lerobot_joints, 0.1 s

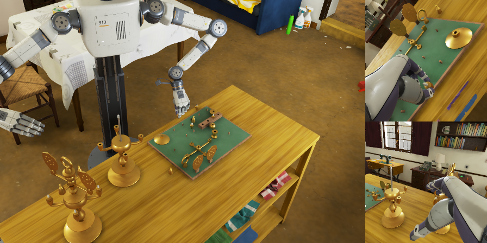R joints 31 63 -13 69 129 -77 -40, 550 -425 1179, 2 69 -72, 79 44 44, 96, tips 15 -12 123, 21 106 124, 4 106 125, -13 107 122, -28 104 102. L joints 48 70 -105 128 -5 -57 98, 356 262 883, 1 -1 -100, -100 1 -1, 5, tips 15 -32 125, 16 -60 126, 6 -44 69, -10 -40 60, -21 -39 55. Torso joints 844. Base. Camera 1721 -324 2156, -68 31 -66, 38 93 4
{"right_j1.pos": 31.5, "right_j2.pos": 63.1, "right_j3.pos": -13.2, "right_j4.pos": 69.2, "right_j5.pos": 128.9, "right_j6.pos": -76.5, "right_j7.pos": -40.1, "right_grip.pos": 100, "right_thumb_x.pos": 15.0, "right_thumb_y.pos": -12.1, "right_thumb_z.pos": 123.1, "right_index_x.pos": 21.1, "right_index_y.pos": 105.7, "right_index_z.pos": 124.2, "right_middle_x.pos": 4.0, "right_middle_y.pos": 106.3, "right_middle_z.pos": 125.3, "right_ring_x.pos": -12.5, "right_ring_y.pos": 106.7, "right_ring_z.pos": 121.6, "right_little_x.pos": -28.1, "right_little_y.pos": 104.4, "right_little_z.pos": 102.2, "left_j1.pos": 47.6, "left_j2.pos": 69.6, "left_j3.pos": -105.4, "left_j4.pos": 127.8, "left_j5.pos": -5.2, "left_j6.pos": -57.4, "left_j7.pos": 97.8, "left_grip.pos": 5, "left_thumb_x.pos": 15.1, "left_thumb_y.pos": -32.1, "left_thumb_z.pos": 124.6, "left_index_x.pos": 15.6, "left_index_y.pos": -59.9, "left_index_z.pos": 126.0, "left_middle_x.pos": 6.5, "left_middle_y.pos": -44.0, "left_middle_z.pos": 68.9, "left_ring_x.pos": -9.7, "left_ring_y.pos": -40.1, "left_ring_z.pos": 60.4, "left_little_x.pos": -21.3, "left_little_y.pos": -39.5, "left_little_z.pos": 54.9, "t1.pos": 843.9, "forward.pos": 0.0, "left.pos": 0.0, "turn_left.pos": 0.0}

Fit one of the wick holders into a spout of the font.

{"right_j1.pos": 31.8, "right_j2.pos": 62.9, "right_j3.pos": -13.4, "right_j4.pos": 68.8, "right_j5.pos": 128.7, "right_j6.pos": -76.7, "right_j7.pos": -40.1, "right_grip.pos": 100, "right_thumb_x.pos": 14.9, "right_thumb_y.pos": -12.0, "right_thumb_z.pos": 123.1, "right_index_x.pos": 21.1, "right_index_y.pos": 105.6, "right_index_z.pos": 124.3, "right_middle_x.pos": 3.9, "right_middle_y.pos": 106.3, "right_middle_z.pos": 125.3, "right_ring_x.pos": -12.6, "right_ring_y.pos": 106.7, "right_ring_z.pos": 121.6, "right_little_x.pos": -28.1, "right_little_y.pos": 104.3, "right_little_z.pos": 102.2, "left_j1.pos": 53.0, "left_j2.pos": 68.4, "left_j3.pos": -102.6, "left_j4.pos": 131.5, "left_j5.pos": 4.7, "left_j6.pos": -60.6, "left_j7.pos": 90.4, "left_grip.pos": 0, "left_thumb_x.pos": 16.0, "left_thumb_y.pos": -40.5, "left_thumb_z.pos": 122.4, "left_index_x.pos": 16.8, "left_index_y.pos": -51.7, "left_index_z.pos": 123.7, "left_middle_x.pos": 6.5, "left_middle_y.pos": -44.0, "left_middle_z.pos": 66.4, "left_ring_x.pos": -9.7, "left_ring_y.pos": -40.2, "left_ring_z.pos": 58.7, "left_little_x.pos": -20.7, "left_little_y.pos": -40.5, "left_little_z.pos": 53.2, "t1.pos": 843.8, "forward.pos": 0.0, "left.pos": 0.0, "turn_left.pos": 0.0}
